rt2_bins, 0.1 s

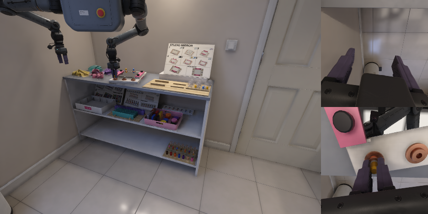R 282 11 873, 0 0 -100, -17 -99 0, 15. L 301 450 992, 0 0 -100, -53 -85 0, 76. Base. Camera -1108 -375 1239, 90 -2 -44, -2 -100 1

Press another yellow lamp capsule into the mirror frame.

0 128 128 128 128 128 128 177 128 128 128 128 128 128 48 128 128 128
